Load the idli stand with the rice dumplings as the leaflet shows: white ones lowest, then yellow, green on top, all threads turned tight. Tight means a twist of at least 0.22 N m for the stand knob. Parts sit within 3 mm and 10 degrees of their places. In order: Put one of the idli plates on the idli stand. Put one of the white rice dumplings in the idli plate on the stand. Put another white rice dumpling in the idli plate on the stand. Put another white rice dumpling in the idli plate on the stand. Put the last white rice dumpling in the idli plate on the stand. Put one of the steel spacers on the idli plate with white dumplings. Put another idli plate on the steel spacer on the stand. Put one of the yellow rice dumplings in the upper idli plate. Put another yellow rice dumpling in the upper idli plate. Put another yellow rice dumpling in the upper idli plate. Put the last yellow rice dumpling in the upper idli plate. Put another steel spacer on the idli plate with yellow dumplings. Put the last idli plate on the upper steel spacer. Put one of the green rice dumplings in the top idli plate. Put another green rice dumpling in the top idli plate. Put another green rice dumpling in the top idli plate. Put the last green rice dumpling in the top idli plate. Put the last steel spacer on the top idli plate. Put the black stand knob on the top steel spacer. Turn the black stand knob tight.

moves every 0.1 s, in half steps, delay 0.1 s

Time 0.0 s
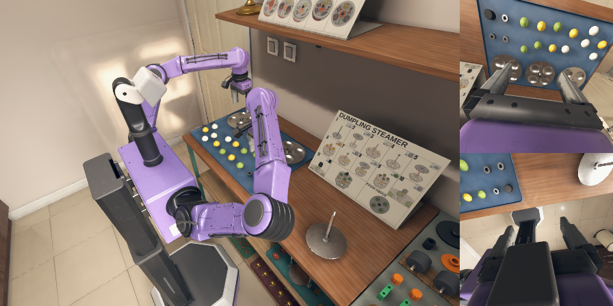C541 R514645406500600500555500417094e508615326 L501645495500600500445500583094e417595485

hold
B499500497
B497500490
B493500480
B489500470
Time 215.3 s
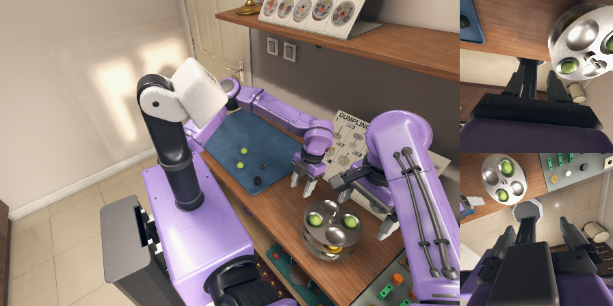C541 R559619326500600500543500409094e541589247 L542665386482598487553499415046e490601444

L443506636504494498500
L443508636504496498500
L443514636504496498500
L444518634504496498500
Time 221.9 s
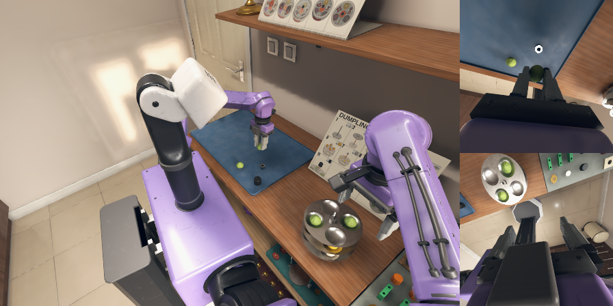C541 R559619325500600500543500409094e541589247 L518678459492600494567501426029e438614468

L570456378
L571460376500496500500
L571466376
L572470375
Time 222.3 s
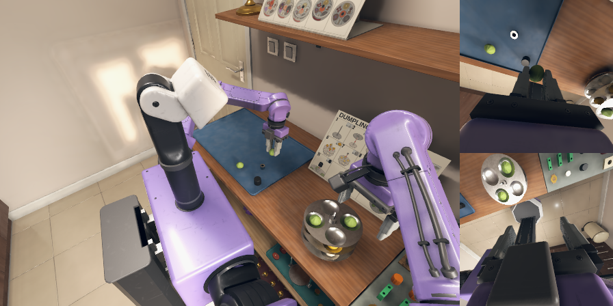C541 R559619325500600500543500409094e541589247 L530671440492599494568501426029e452606465

L572476375498498499500
L573480373
L573484373497498498500
L574490371497498498500
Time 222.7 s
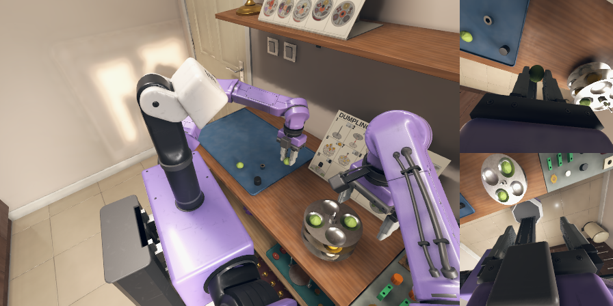C541 R559619325500600500543500409094e541589247 L541667420492599494569502427029e468601459

L574494371498496499500
L574498371
L574500371
L573502373498498499500
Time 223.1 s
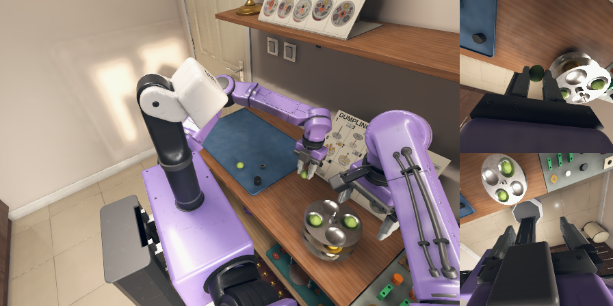C541 R559619325500600500543500409094e541589247 L553666399491599494570502428029e485600448

L571506376
L565510385
L551522411498498496500
L534532441
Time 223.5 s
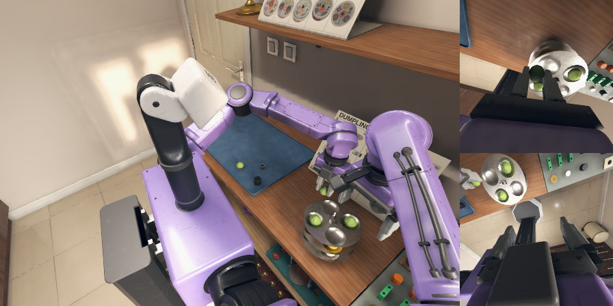C541 R559619325500600500543500409094e541589247 L564667380491599494570502429029e499601433

L518530471
hold
hold
hold
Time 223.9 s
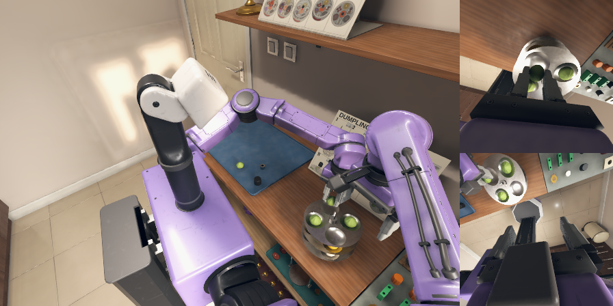C541 R559619325500600500543500409094e541589247 L567671375492599493571500429029e504604427

L500500500500500500500
hold
L500506500
L500520500
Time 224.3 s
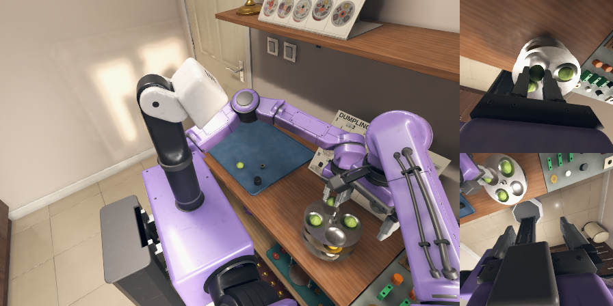C541 R559619325500600500542500409094e541589247 L567671375493599493571500429029e504605427

L500534500
L500540500
L500538500
L500528500
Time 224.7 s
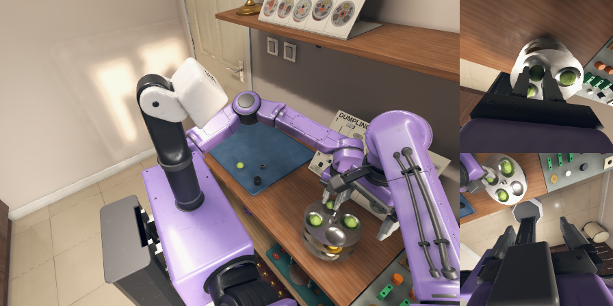C541 R559619325500600500542500409094e541589247 L567676375492599493571500429029e505607427

L498518499499500502514
hold
L500504500
hold
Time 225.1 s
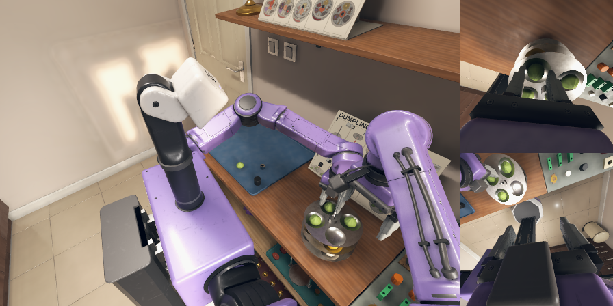C541 R559619325500600500542500409094e541589247 L567679374492599493571501429043e505609427

L500490500
L500468500
L492442509
L477422526500498500500
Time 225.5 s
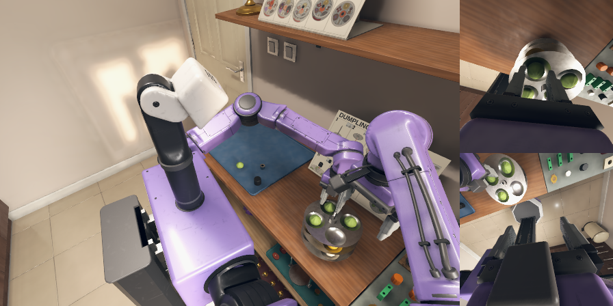C541 R559619325500600500543500409094e541589247 L567677374492599493571501429043e505608427

L456424553497496501503
L434448578496494502500
L416474600496494502500
L408492612498494503500
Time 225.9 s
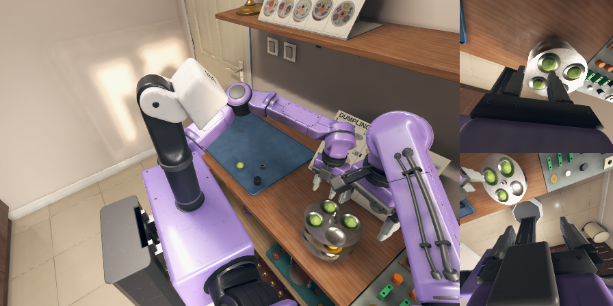C541 R559619325500600500542500409094e541589247 L560666383492599491572500431046e498602434

L404500614497494505503
L404504614497492505500
L404508611497492505500
L404514611498492506500
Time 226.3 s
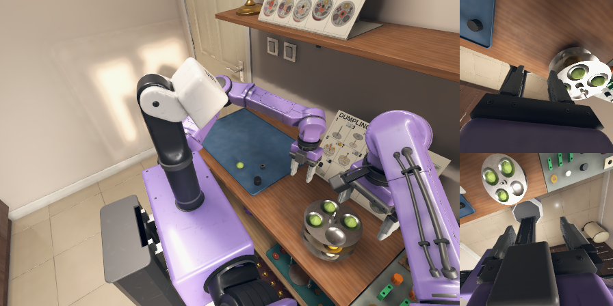C541 R559619325500600500543500409094e541589247 L545666401491599489575499434049e482601451

L406522612498492506500
L406530612497492505500
L407536611497492505503
L408542609497494505500
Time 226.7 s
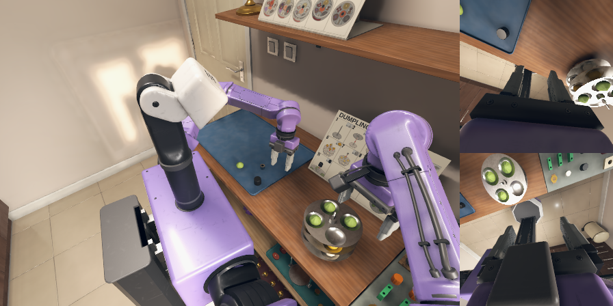C541 R559619325500600500543500409094e541589247 L530669420490599486578499437051e463604462

L410548606497494505500
L411554604497494505500
L412560602497494505500
L414564603497494505500
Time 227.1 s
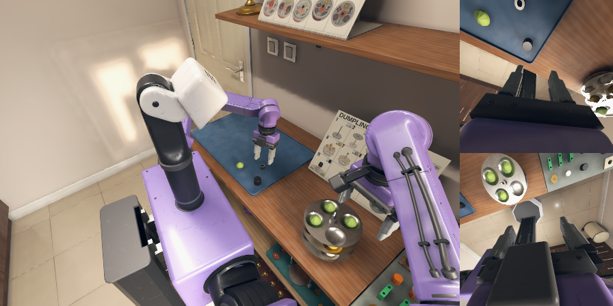C541 R559619325500600500543500409094e541589247 L516677437489598484580499441052e444612467

L415568602497492505500
L415570602
L417572599499492504500
L420570595499494504500
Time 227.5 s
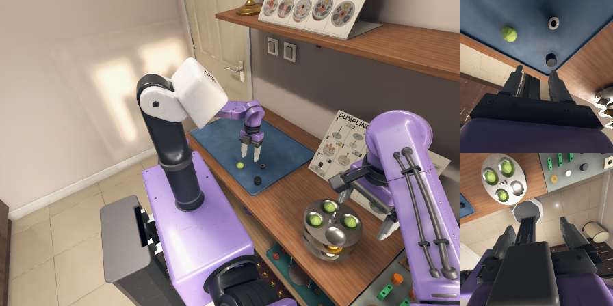C541 R559619325500600500543500409094e541589247 L503687453488597481583499444052e428623468

L431568579499494504500
L450562558
L469550534501498503500
hold
